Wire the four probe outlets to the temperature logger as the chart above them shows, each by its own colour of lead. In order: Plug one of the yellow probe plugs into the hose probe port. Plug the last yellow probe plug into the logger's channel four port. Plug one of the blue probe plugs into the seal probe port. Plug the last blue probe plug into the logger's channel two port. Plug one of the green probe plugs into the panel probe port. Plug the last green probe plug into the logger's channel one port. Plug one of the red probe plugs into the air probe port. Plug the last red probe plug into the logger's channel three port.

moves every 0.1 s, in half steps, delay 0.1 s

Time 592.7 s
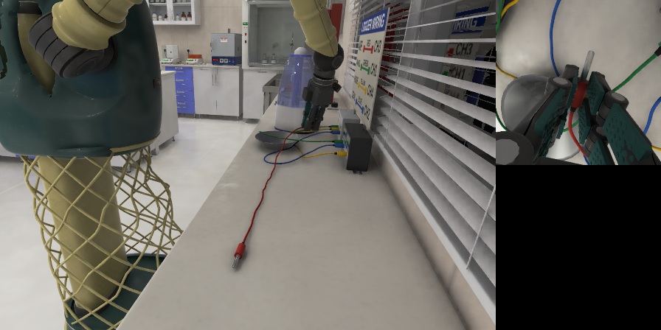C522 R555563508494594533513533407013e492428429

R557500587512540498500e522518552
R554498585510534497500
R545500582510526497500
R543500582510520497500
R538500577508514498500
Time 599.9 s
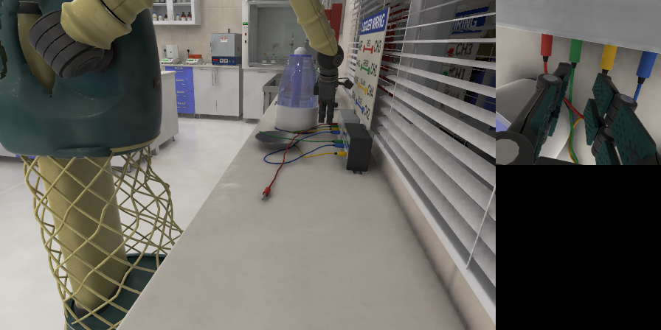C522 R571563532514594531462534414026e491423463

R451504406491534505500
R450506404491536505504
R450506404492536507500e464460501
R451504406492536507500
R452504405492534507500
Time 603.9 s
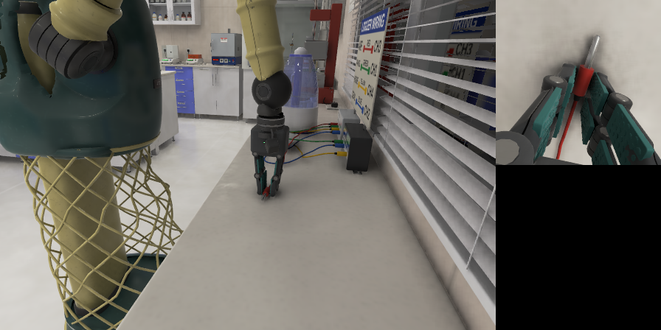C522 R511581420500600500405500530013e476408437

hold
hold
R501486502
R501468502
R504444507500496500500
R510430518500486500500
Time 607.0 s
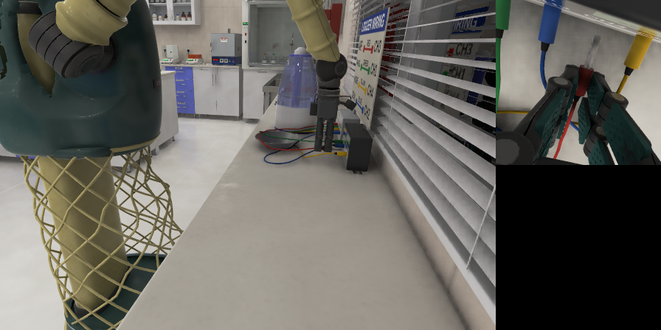C522 R557573475500600500480500402012e487419451

R515500499
R517498498
R519498497
R527500494
R529502495
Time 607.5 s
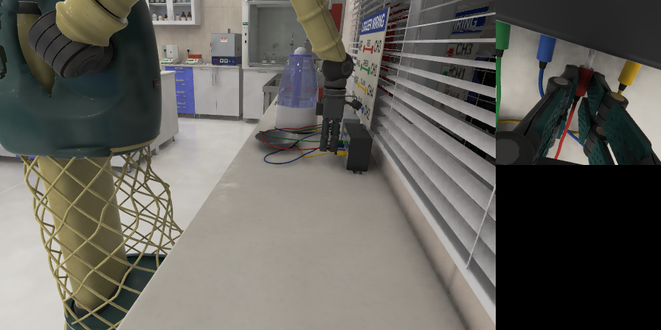C522 R563572474500600500480500402012e490422450

R527502494
R522502495
R522502495
R520502496
hold
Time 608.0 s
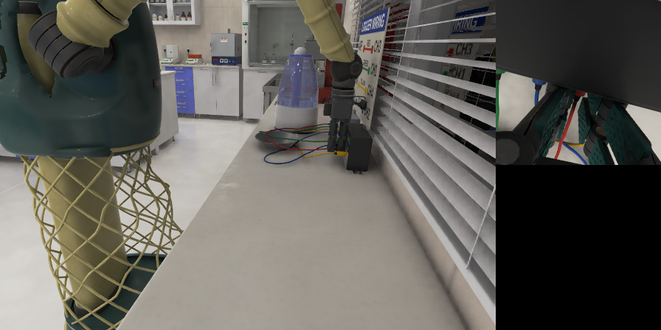C522 R567572474499600500480500402012e491424449

hold
R504502500
R500502500
R498502501
hold
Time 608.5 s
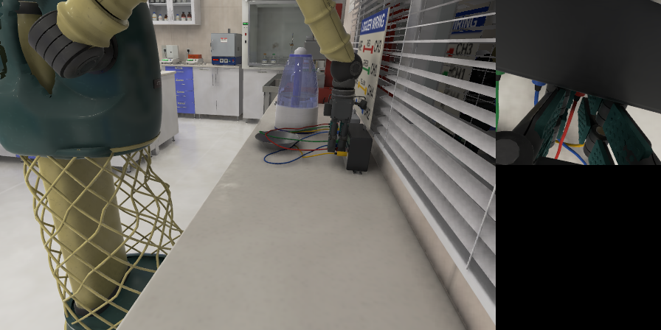C522 R567572474500600500480500402012e491424449

hold
R500502500500498500515
R500502500500498500513
hold
hold
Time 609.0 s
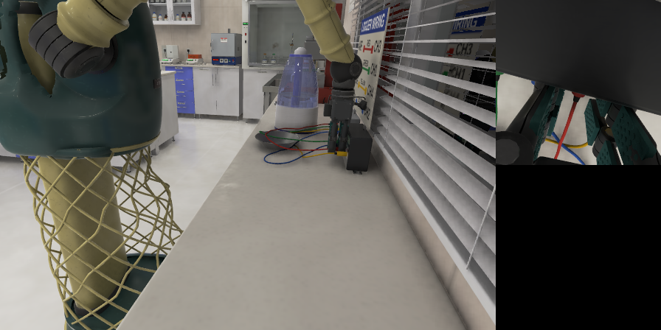C522 R567573473500600500481500402025e491424449

R498494501
R496486500
R491470500
R486452503
R473442506500502500510
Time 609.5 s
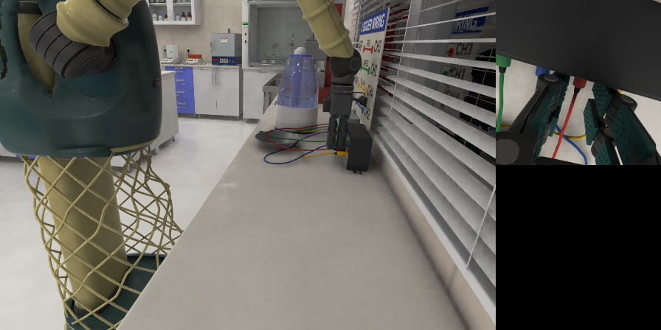C522 R565567474500600500481500402025e488419449

R457440510
R441442512500500500518e448444497
R433442514e443442495
R433446514499500503511
R441452512
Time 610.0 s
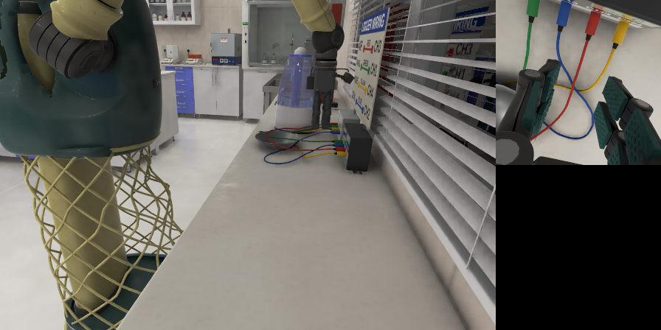C522 R551552477501600500480500402051e476406449

R455464509501500502503
R472478507
R486488503
R494496501
hold
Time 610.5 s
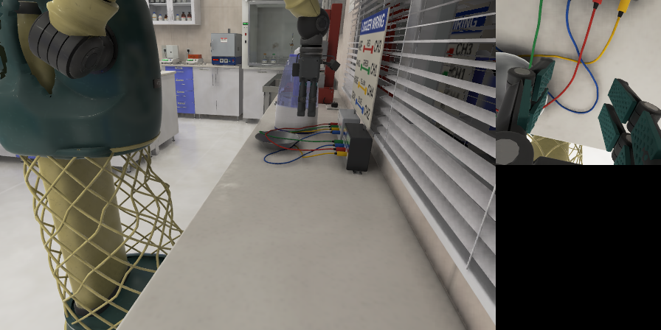C522 R542545478500600500480500402060e466398449

hold
hold
hold
hold
hold
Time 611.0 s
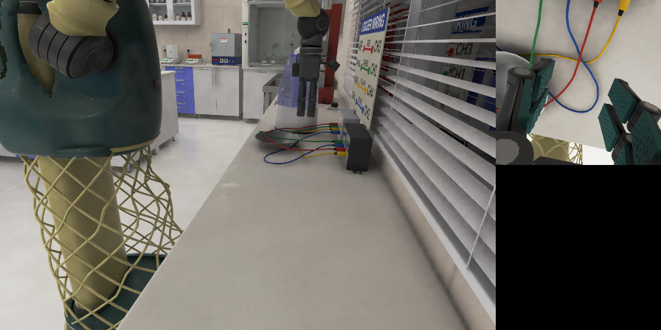C522 R542545478500600500480500402060e466398449

hold
hold
hold
hold
hold
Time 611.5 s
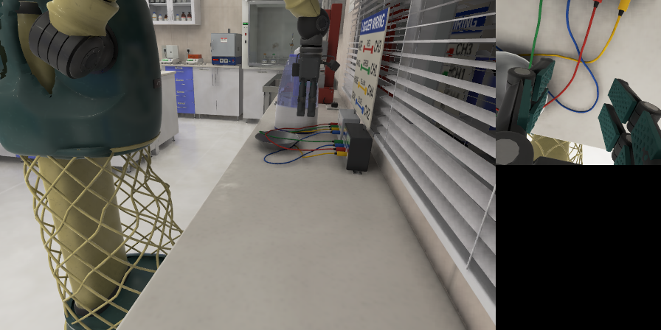C522 R542545478500600500480500402060e466398449

done
